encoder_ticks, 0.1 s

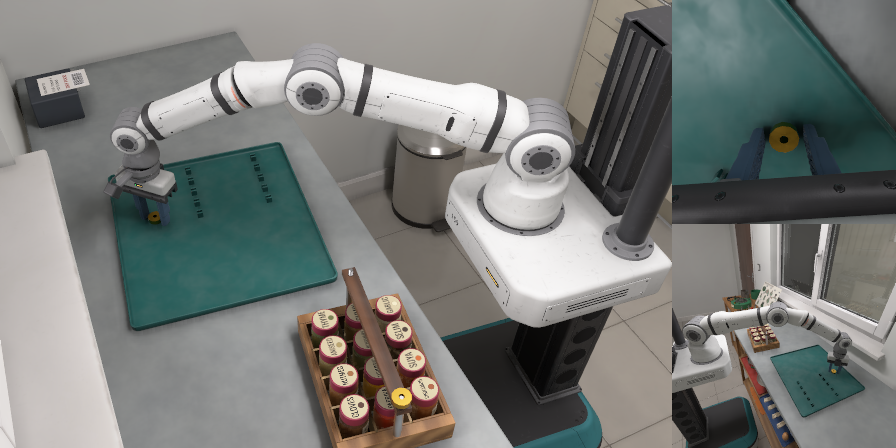R joints 24 71 47 0 62 -74, 730 -304 22, 0 0 -100, 76 -65 0, 40. Torso joints 538. Base. Camera 714 812 1071, -23 -66 -71, -95 32 0
2326,2854,2580,2048,2759,1203,40,538,0,0,2048

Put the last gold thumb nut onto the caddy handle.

2326,2853,2583,2048,2757,1203,18,537,0,0,2048
